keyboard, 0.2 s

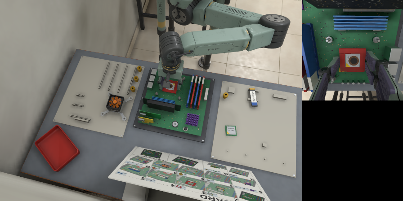R 19 860 474, 0 100 0, -97 0 25, 55. Base. Camera 1681, -6 90 43, 100 7 0

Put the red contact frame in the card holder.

> a1 r12 x9
